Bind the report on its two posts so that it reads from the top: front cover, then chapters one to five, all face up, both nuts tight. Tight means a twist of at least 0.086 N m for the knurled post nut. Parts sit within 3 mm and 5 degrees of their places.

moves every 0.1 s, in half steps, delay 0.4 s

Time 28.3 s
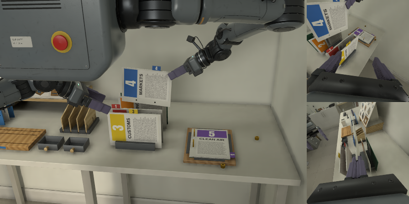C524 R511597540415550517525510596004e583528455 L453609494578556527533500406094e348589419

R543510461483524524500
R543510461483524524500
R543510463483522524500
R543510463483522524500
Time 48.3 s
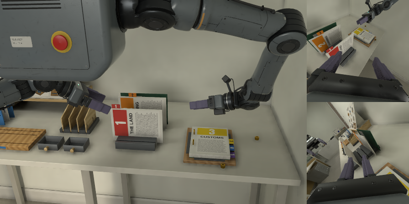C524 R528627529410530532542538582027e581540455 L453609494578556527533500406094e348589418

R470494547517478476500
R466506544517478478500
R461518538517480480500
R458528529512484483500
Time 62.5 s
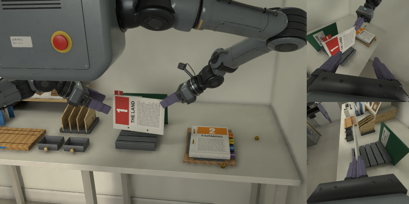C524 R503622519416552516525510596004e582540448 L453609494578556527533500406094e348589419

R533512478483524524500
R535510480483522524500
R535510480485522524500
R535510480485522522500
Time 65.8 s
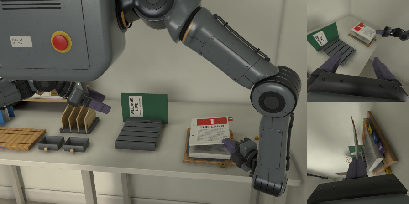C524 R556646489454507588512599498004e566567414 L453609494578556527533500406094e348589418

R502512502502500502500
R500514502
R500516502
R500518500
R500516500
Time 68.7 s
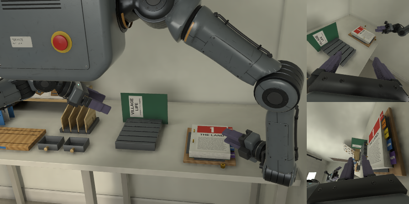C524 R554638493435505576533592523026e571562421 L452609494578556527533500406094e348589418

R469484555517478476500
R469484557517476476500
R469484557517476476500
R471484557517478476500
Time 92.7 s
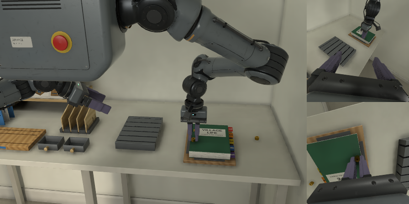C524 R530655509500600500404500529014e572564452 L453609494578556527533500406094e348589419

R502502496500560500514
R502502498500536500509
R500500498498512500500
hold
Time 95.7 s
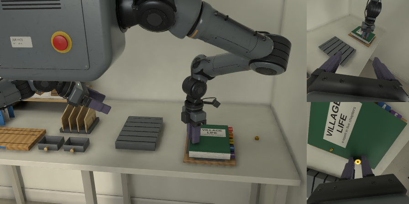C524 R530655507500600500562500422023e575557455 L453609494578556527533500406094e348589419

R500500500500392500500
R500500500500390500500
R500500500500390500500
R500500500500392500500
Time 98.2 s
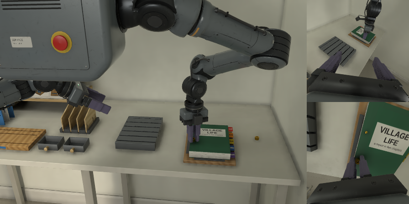C524 R530655507500600500600500507015e575555457 L452609494578556527533500406094e348589419

R500500500500610500500
R500500500500610500500
R500500500500608500500
R500500500500608500500
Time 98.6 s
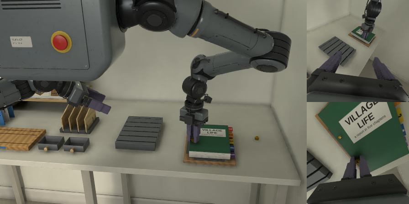C524 R530655507500600500572500430015e575556456 L453609494578556527533500406094e348588418

R500500500500608500500
R500500500500610500500
R500500500500610500500
R500500500500608500500
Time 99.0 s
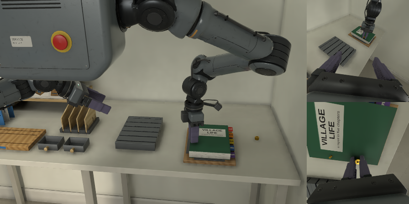C524 R530655507500600500497500400015e574558454 L453609494578556527533500406094e348588418

R500500500500608500500
R500500500500610500500
R500500500500610500500e498506498
R502500500500610500500
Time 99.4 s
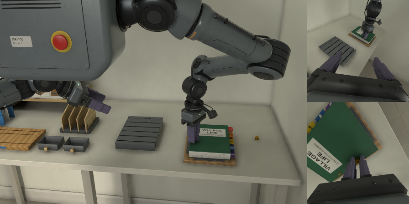C524 R530655507500600500424500435015e573561453 L453609494578556527533500406094e348588418

R502500500500608500500
R502500500500608500500
R502500500500602500514
R502500500500562500508
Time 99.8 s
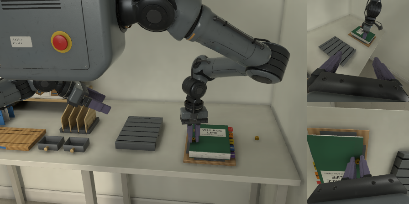C524 R530655507500600500401500514015e572563452 L452609494578556527533500406094e348589419

R502500500500522500500
hold
hold
hold
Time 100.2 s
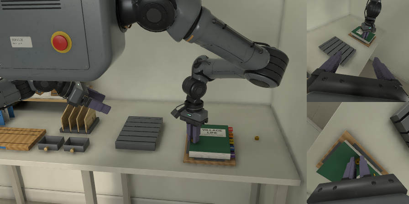C524 R530655507500600500432500573015e571565450 L452609494578556527533500406094e348589419

R498500500500492500500
R498500500500452500500
R500500500500412500500
R500500500500394500500
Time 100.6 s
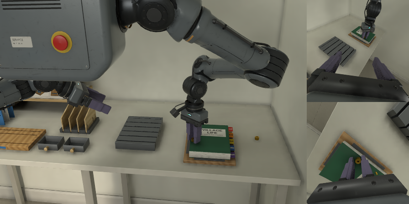C524 R530655507500600500433500574023e571565450 L453609494578556527533500406094e348589419

R500500500500392500500
R500500500500390500500
R500500500500390500500
R500500500500390500500
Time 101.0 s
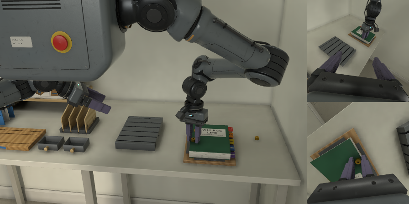C524 R530655507500600500404500528023e572564451 L453609494578556527533500406094e348589419

R500500500500392500500
R500498500500392500500
R500498500500392500500e507484511
R500500500500390500500
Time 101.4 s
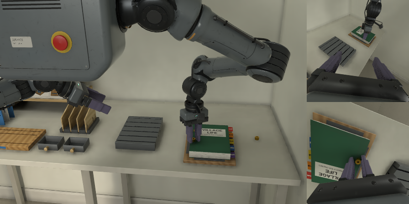C524 R530655507500600500415500447023e573561452 L453609494578556527533500406094e348589419

R500500502500390500500
R500500500500392500500
R500500500500392500500
R500500500500390500500
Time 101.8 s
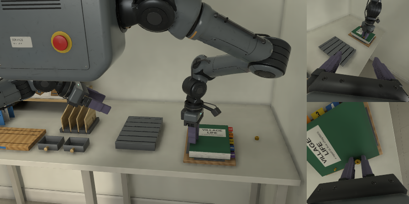C524 R530655507500600500482500402023e574559454 L453609494578556527533500406094e348589419

R500500500500390500500
R500500500500390500500
R500500500500392500500
R500500498500392500500
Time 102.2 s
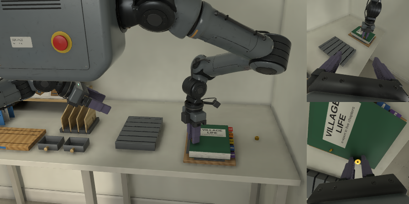C524 R530655507500600500561500421023e575557456 L453609494578556527533500406094e348589419

R500500500500392500500
R500500500500390500500
R500500502500390502500
R500500500500390500500
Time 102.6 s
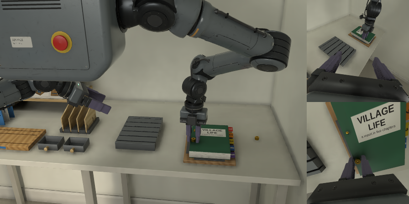C524 R530655507500600500600500492023e575555457 L453609494578556527533500406094e348589419

R500500500500392500500e503486510
R500500500500392500500
R502500500500398500487
R500500500500438500500
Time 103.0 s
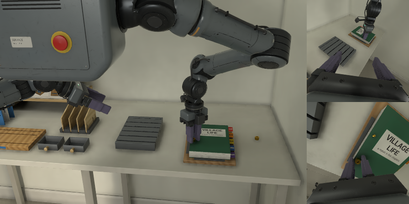C524 R530655507500600500572500569023e576554458 L453609494578556527533500406094e348589419

hold
hold
hold
hold
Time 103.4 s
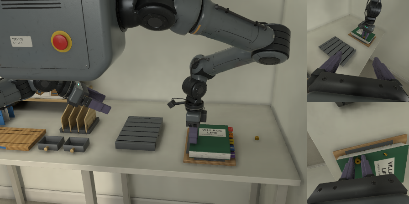C524 R530655507500600500513500599023e576552460 L453609494578556527533500406094e348588418

hold
R500500500500546500494
R500500500500592500504
R500500500500608500500
R500500500500610500500
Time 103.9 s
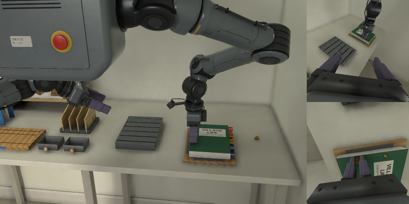C524 R530655507500600500512500599015e576552460 L453609494578556527533500406094e348588418

R500500500500608500500
R500500500500608500500
R500500500500610500500
R500500500500610500500
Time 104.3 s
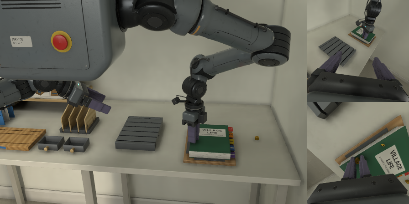C524 R530655507500600500571500571015e576553458 L453609494578556527533500406094e348588418

R500500500500610500500
R500500500500608500500
R502500500500608500500
R502500500500610500500e500502496
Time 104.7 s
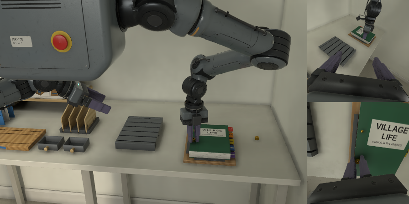C524 R530655507500600500600500495015e575556457 L453609494578556527533500406094e348588418

R502500500500610500500
R502500500500608500500
R502500500500608500500
R502500500500610500500
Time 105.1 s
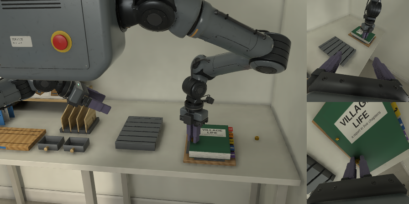C524 R530655507500600500563500423015e575557455 L452609494578556527533500406094e348588418

R502500500500610500500
R502500500500608500500
R502500498500608500500
R502500498500610500500
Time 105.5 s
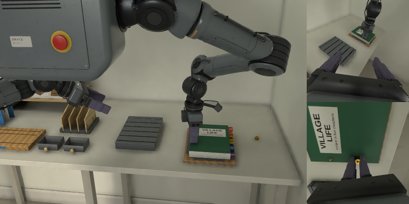C524 R530655507500600500485500401015e574559454 L452609494578556527533500406094e348588418

R502500498498610500500
R500500498498610500500
R500500498500608500500e498506498
R500500498500608500500
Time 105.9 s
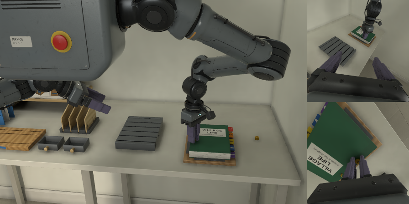C524 R530655507500600500417500445015e573561452 L452609494578556527533500406094e348588418

R500500498500608500500
R500500500500602500514
R500498500500564500508
hold
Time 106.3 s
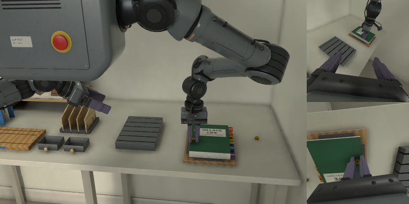C524 R530655507500600500403500525015e572563451 L453609494578556527533500406094e348589419

hold
hold
hold
R500502500500492500500
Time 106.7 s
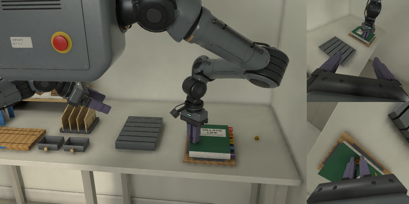C524 R530655507500600500434500575015e571565450 L453609494578556527533500406094e348589419

R500500500500454500500
R500500500500412500500
R500500500500394500500
R500500500500392500500
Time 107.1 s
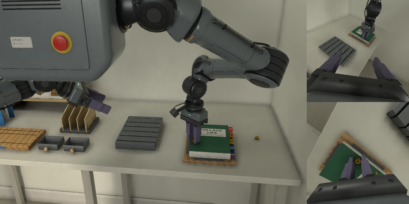C524 R530655507500600500433500574023e571565450 L453609494578556527533500406094e348589419

R500500500500392500500
R500500500500390500500
R500500500500390500500
R500500500500390500500
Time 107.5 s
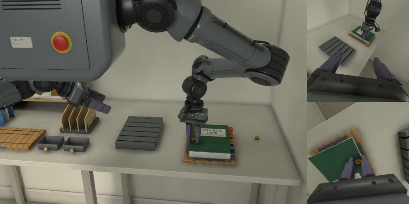C524 R530655507500600500402500518023e572563451 L453609494578556527533500406094e348589419

R500500500500390500500
R500498500500392500500
R500498500500392500500e505484511
R500500500500390500500
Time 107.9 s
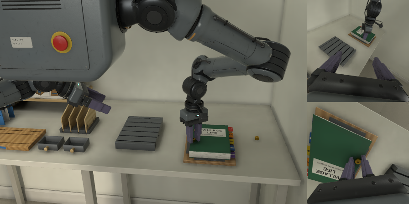C524 R530655507500600500420500439023e573561453 L453609494578556527533500406094e348589419

R500500500500390500500
R500502498500392500500
R500500500500392500500
R500500502500390500500
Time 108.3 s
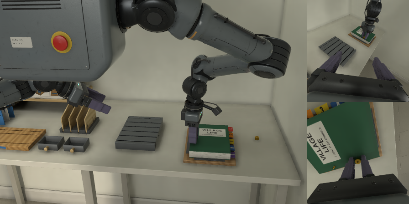C524 R530655507500600500492500400023e574558455 L453609494578556527533500406094e348588418

R500500502502390500500
R500500500502392500500
R500500498500392500500
R500500500500390500500
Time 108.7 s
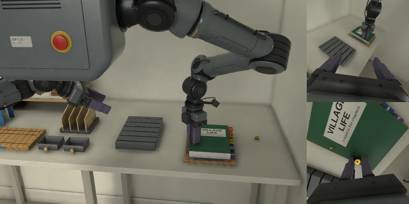C524 R530655507500600500568500427023e575557456 L453609494578556527533500406094e348588418

R500500500500390500500
R500500500500392500500
R500500500500392500500
R500500500500390500500
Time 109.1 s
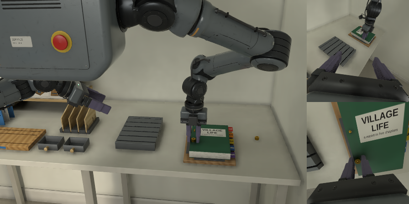C524 R530655507500600500600500502023e575555457 L453609494578556527533500406094e348588418

R500498500500390500500
R500500500500400500487
R500500500500438500500
hold
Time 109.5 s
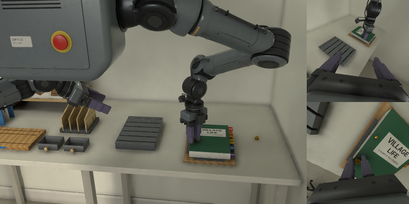C524 R530655507500600500566500575023e576553458 L453609494578556527533500406094e348588418

R500500500
hold
hold
R500500500500500500495
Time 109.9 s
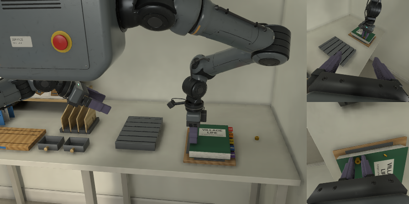C524 R530655507500600500513500599022e576552459 L453609494578556527533500406094e348588418

R500500500500500500504
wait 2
R500500500500548500500e502498502
R500500500500594500500
R500500500500606500500
R500500500500608500500
R500500500500610500500
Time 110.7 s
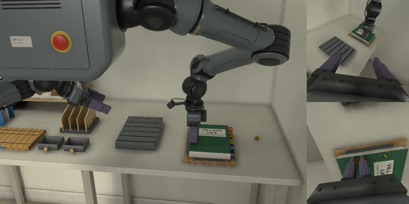C524 R530655507500600500518500598015e576552459 L453609494578556527533500406094e348589419

R500500500500610500500
R500500500500610500500
R500500500500608500500
R500500500500608500500
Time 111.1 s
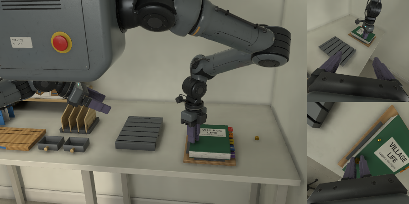C524 R530655507500600500584500554015e576554458 L453609494578556527533500406094e348589419

R500500500500610500500
R500500500500610500500
R502500500500608500500
R502500500500610500500
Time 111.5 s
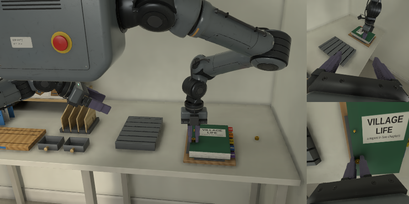C524 R530655507500600500597500474015e575556456 L453609494578556527533500406094e348589419

R502500500500610500500e499502496
R502500500500610500500
R502500500500608500500
R502500500500608500500
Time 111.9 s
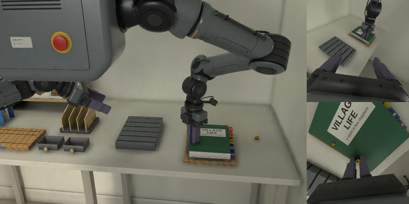C524 R530655507500600500545500411015e574558455 L452609494578556527533500406094e348589419

R502500500500610500500
R502500500500610500500
R502500500500608500500
R502498500500608500500
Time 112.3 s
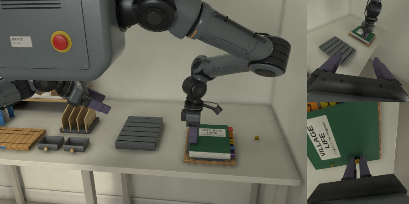C524 R530655507500600500464500407015e574559453 L452609494578556527533500406094e348588418

R500498500500610500500
R500498500500610500500
R500498500500608500500
R500498500500608500500e498506498
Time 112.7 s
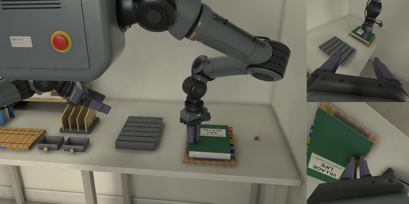C524 R530655507500600500407500464015e573562452 L452609494578556527533500406094e348589418

R500498500500602500514
R500498500500562500508
R500498500500522500500
hold
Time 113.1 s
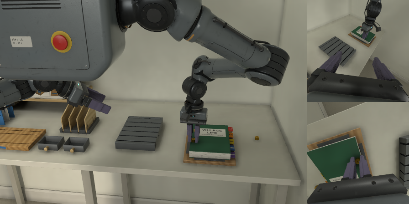C524 R530655507500600500411500545015e572564450 L453609494578556527533500406094e348589419

hold
hold
R500502500500492500500
R500500500500454500500
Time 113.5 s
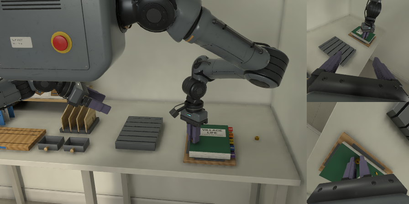C524 R530655507500600500435500576022e571565450 L453609494578556527533500406094e348589419

R500500500500412500500
R502500500500394500500
R500500500500392500500
R500500500500392500500
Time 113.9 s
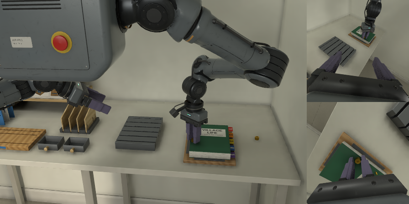C524 R530655507500600500429500571023e571564450 L453609494578556527533500406094e348589419

R500500500500390500500
R500500500500390500500
R500500500500392500500
R500500500500392500500
